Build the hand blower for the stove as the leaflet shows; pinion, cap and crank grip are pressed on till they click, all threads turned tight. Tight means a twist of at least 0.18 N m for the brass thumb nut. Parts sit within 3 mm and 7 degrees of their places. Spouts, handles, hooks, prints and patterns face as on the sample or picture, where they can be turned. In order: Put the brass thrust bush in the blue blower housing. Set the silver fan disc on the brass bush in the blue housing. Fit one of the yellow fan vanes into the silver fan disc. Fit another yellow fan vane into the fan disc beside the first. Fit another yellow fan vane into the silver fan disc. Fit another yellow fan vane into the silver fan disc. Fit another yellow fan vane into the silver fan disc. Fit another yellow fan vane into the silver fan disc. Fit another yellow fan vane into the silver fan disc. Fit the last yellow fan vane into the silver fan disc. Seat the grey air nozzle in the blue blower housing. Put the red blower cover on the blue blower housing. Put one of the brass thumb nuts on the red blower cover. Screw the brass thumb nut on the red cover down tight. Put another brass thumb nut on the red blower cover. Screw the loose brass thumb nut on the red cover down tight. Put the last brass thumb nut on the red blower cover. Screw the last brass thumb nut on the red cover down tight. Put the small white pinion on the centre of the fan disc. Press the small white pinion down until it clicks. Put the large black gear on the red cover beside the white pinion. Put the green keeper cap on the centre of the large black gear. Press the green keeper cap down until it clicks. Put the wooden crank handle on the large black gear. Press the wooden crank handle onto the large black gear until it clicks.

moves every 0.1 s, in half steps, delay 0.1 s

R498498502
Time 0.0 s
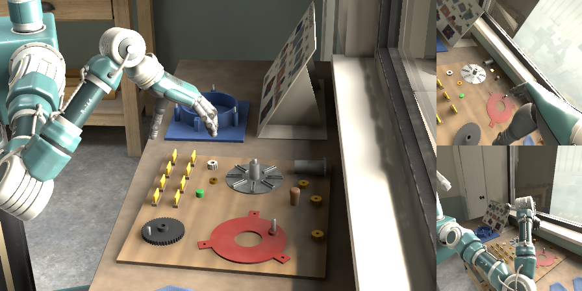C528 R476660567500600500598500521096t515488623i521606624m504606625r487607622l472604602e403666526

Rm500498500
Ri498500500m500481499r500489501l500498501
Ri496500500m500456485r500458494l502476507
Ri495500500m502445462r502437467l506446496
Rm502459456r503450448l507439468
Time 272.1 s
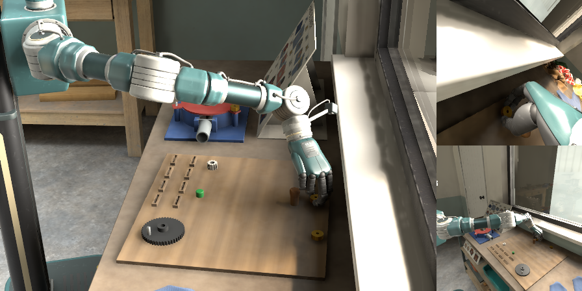C528 R550717591500600499540499408017t515530624i523562625m505562625r490541558l479540553e460643598

R474472556500480500500
R467472576500472500500e481478481
R462474590500466500500r499502499l500501499e479478481
R457476597500464500500e481482483
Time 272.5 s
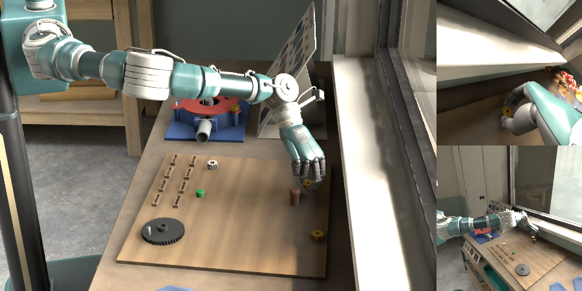C528 R545712602500600499552499414017t515530624i523562625m505562625r490542556l478541552e457640594

R457478601502464500500e489488489
R457478603502462500500e494488496
R457480603500462500500e496484500
R455480601500462500500
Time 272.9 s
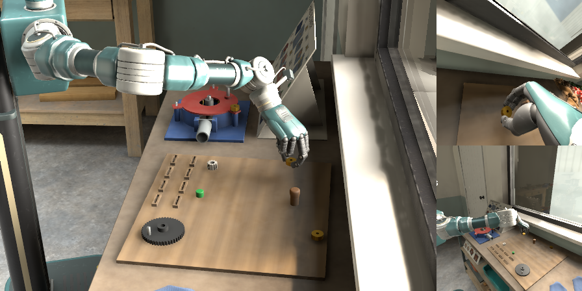C528 R537708622501600499572499431017t515530624i523562625m505562625r490543556l478542551e454636591

R455478601500464500500
R457478601502464500500
R457480603502462500500e511484517
R457482603500462500500
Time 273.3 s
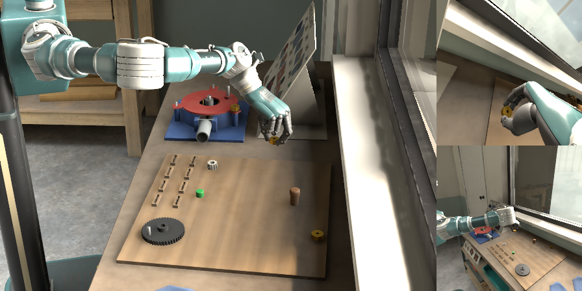C528 R529704642501600499588498452017t515530624i523562625m505562625r490543556l478542551e455634592

R455480603500462500500
R457480601500462500500
R457480601500462500500t500514496e520488529
R457482601500462500500e522482536
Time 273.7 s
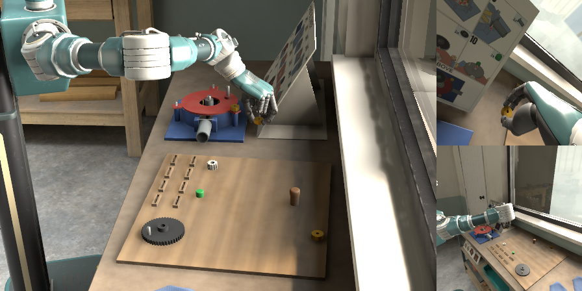C528 R520700663502600499597498477017t515530624i523562625m505562625r490543556l478542551e458631597

R455482603502462500500e523484542
R455482603502464500500e523484544
R455482601500464500500e525486550
R457480601500462500500e523486550
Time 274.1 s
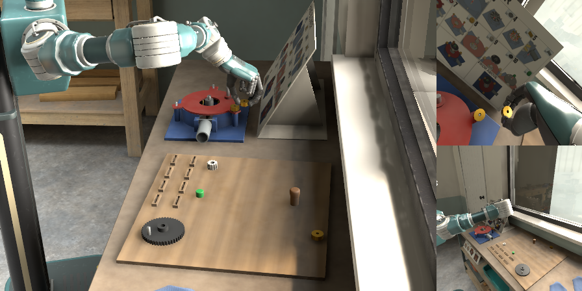C528 R512697684502600500600498503017t514530624i523562625m505562625r490543556l478542551e463627606

R457484601500462500500e523490552
R457486603502462500500e522492556
R455494601500462500500e524496560
R455502601500464500500e524500564
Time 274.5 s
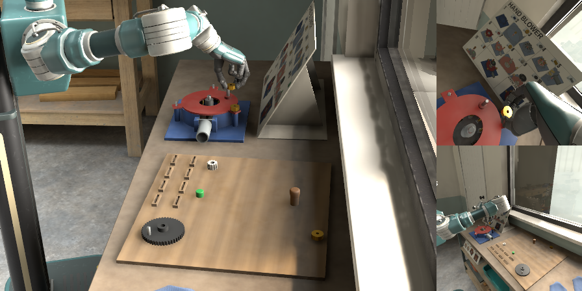C528 R503694705502600500595498530017t514530624i523562625m505562625r490543556l478542551e468624618

R457514595502466500500e522508564
R462522590502468500500e520514562
R467526574500472500500e516516553
R474526558500478500500
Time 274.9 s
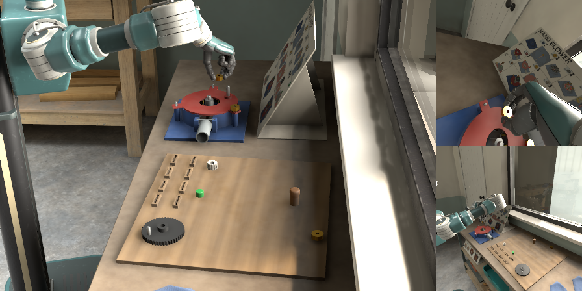C528 R495696725501600500585499552017t514530624i523562625m505562625r490543556l478542551e472625631

R483522537502486500500
R491514519502492500500
R495508508
hold
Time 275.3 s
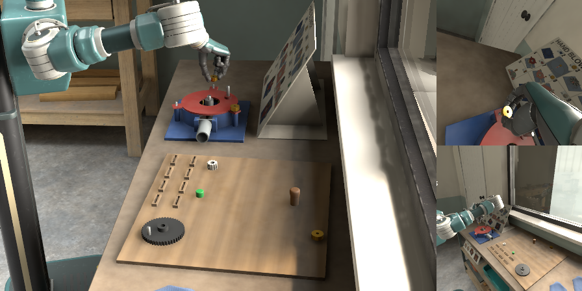C528 R492701733501600501579499562017t514530624i523562625m505562625r490543556l478542551e474628638

hold
hold
hold
hold
hold
R498500500
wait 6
R498502502
R498504504
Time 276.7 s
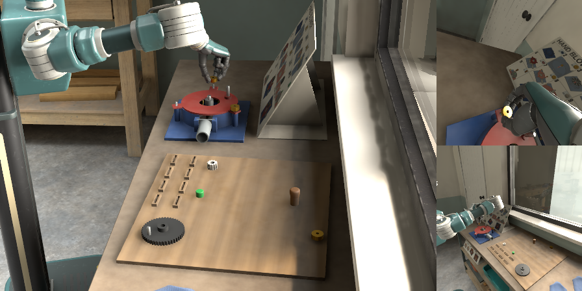C528 R492701733501600501578499562017t514530624i523562625m505562625r490543556l478542551e474629638

R498508504
R498508504
R498508502
R498506502
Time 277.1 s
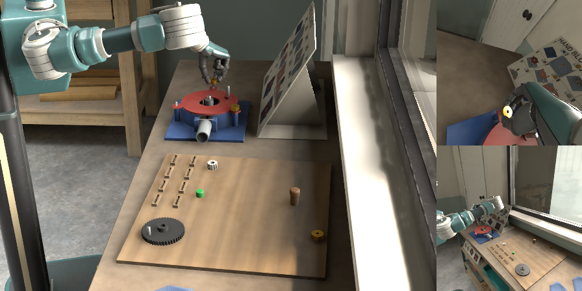C528 R492703734501600501578499562017t514530624i523562625m505562625r490543556l478542551e475630638

R498506500
R498506500
R498506502
R498502502
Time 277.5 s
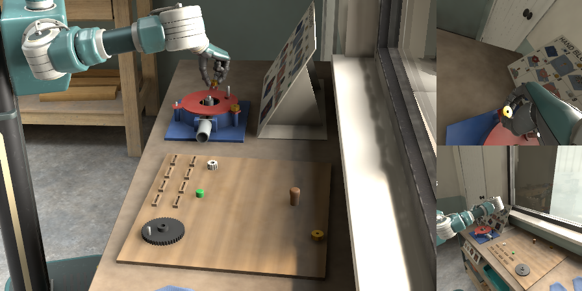C528 R492704734501600501578499562017t514530624i523562625m505562625r490543556l478542551e475631638

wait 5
R498500502
R498504502
R498506502
R498504502500504500500
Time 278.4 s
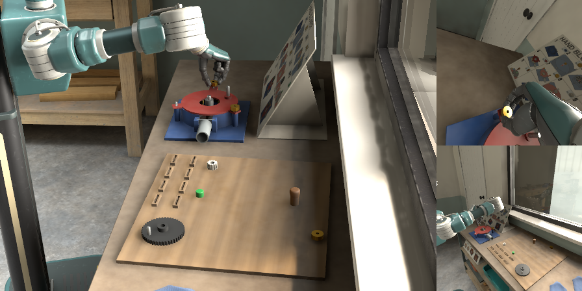C528 R492705734501600501578499562017t514530624i523562625m505562625r490543556l478542551e475631638

R498502502498526500500
R498502504496550500500e503494548
R500500504496572500500
R500500502496584500500
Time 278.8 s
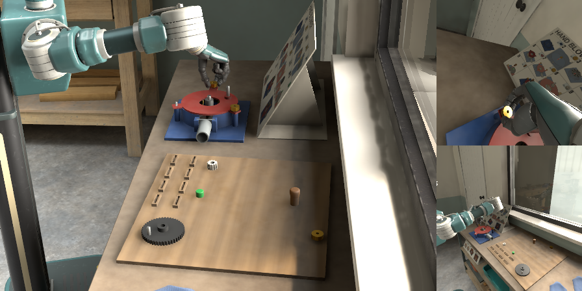C528 R492706734501600500588499548017t513530624i523562625m505562625r490543556l478542551e476631643

R500502502498592500500e498506584
R500500502498592500500
R500500502498592500500
R500502500498592500500t504516496i499493498m501494498e491522576
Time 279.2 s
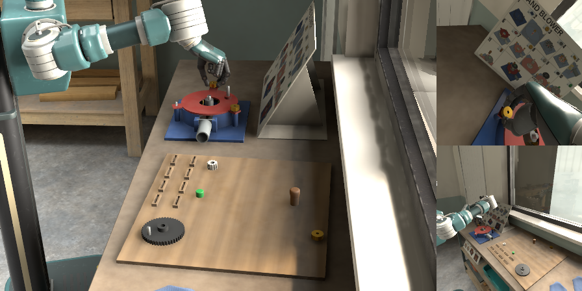C528 R492705734501600499599499489017t513529624i523561625m505562625r490543556l478542551e475632659

R500500500498594500500
R500500502498594500500e492554560
R500500502498592500500e492570552
R500502500498590500500t504512497i499495499m500494498e489554549
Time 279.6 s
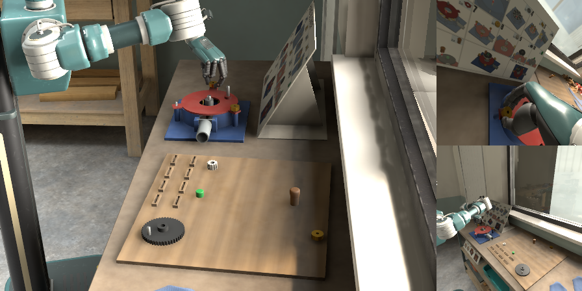C528 R492705734500600498572499431017t512530624i524561625m506563625r490543556l478542551e474638672

R500502500500574500500t501504499i500498499m500498499e487514543
R500500500500554500500t500499500i500501500m500501500e488492529
R500500500500530500500t500498500i500501500m500501500
Rt501498500i500502500m500501500
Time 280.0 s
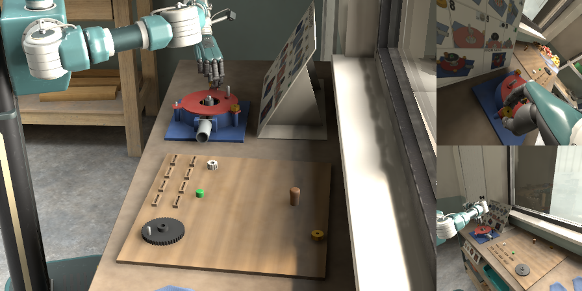C528 R492705734499600498529499404019t511529624i524562625m507564625r490543556l478542551e471643680

Rt501498500i500503500m500502500
Rt502495500i500506500m500506500r500499501l500499501
Ri500506500m500507500r500499502
Rt502497500i500505500m500504500r500498506l501498505
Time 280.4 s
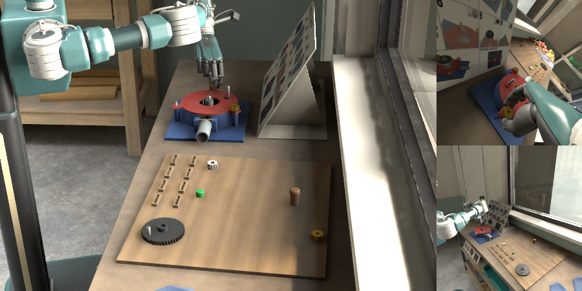C528 R493705734499600498523499403026t512525624i524566625m507567625r490543556l478541551e471643681

Rr500499504l501499504
Rr500497504l501498504
Rt501500500r500499505l501499503
hold
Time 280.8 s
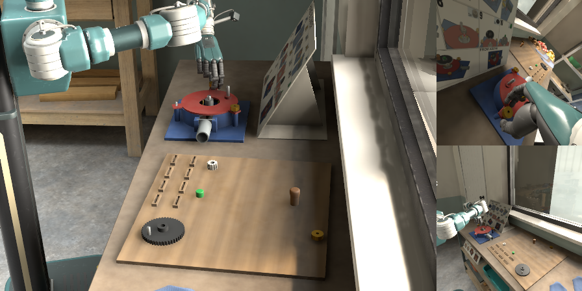C528 R493705734499600498524499403034t514523624i524571625m507571625r490541561l478539556e471643681

Rr500501503l500500502
hold
R496500500500480498500r500500501l500500501
R494498502502450496500e510498473
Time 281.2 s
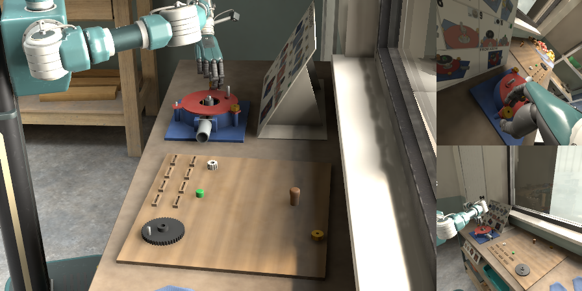C528 R493705734499600498524499403034t515522624i524571625m507571625r490540565l479539558e471643681

R494496500502418496500e517500453
R496498500502398498500e521500433
R498498498502388500500
R498500500502384500500
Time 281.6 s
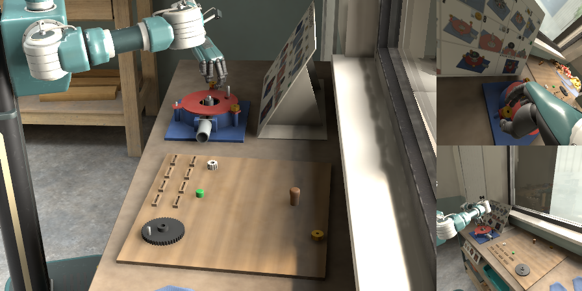C528 R492705734501600499568499427034t515522624i524571625m507571625r490540566l478539559e474642672

R498498500502384500500e512472407
R496500500500384498500
R498500498502384498500
R498500498502384500500e497498394
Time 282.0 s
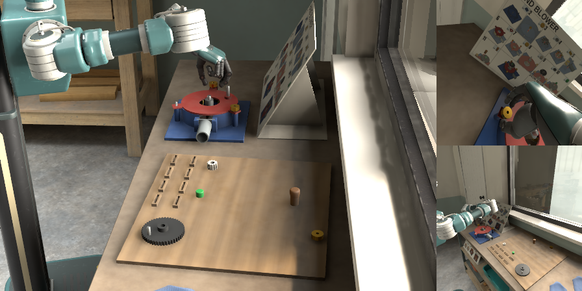C528 R492705734501600500600499500034t515522624i524571625m507571625r490540566l479539559e477638653

R500498500502390500500
R498498502502398500500
R498502502502408502500e492500447
R502500500502418500500
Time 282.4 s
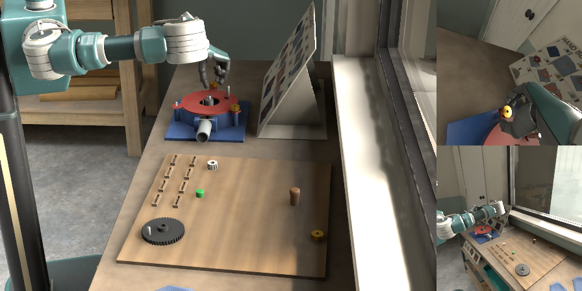C528 R492705733501600500571499570034t515522624i524571625m507571625r490540566l479539559e476638635

R502498502502426500500
R502500500502430500500
R500500502502428500500e504536500
R500500502502426500500
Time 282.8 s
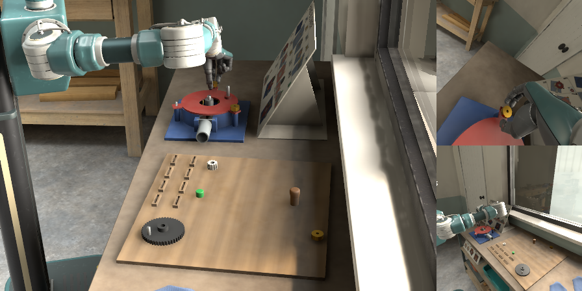C528 R492706733500600501524499597034t515522624i524571625m507571625r490540566l479539559e475639630

R498500502502424500500
R498502502500414500500e509552543
R498500502500400498500
R498498504502390498500
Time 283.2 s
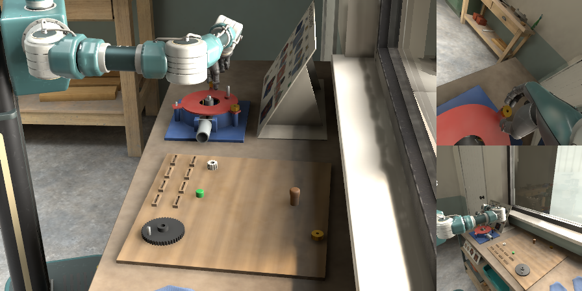C528 R492706733499600500471499596034t515522624i524571625m507571625r490540566l479539559e476649634

R498498502502384498500e504520613
R498500502500382498500
R498500502500382498500m500499500
R496502502498398500500t500505500i500496500m500495500e480494617
